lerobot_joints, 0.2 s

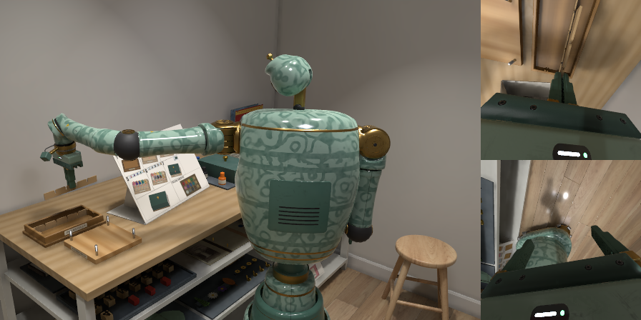R joints 1 -2 -3 104 38 -119 43, 351 -215 657, 0 0 -100, 0 -100 0, 110. L joints 98 123 -86 64 130 -115 -57, 62 776 989, 4 -3 -100, 58 81 0, 2. Torso joints 297. Base. Camera -1315 119 1573, 95 5 -32, 6 -100 2
{"right_j1.pos": 1.1, "right_j2.pos": -1.6, "right_j3.pos": -3.4, "right_j4.pos": 103.9, "right_j5.pos": 38.2, "right_j6.pos": -118.8, "right_j7.pos": 43.2, "right_grip.pos": 100, "left_j1.pos": 97.6, "left_j2.pos": 122.8, "left_j3.pos": -85.6, "left_j4.pos": 63.9, "left_j5.pos": 129.6, "left_j6.pos": -114.5, "left_j7.pos": -56.5, "left_grip.pos": 2, "t1.pos": 296.6, "forward.pos": 0.0, "left.pos": 0.0, "turn_left.pos": 0.0}

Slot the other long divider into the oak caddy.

{"right_j1.pos": 1.1, "right_j2.pos": -1.7, "right_j3.pos": -3.3, "right_j4.pos": 104.2, "right_j5.pos": 38.2, "right_j6.pos": -119.2, "right_j7.pos": 43.3, "right_grip.pos": 100, "left_j1.pos": 101.8, "left_j2.pos": 127.2, "left_j3.pos": -90.8, "left_j4.pos": 64.9, "left_j5.pos": 124.6, "left_j6.pos": -110.5, "left_j7.pos": -62.1, "left_grip.pos": 0, "t1.pos": 295.4, "forward.pos": -0.1, "left.pos": 0.0, "turn_left.pos": 0.0}
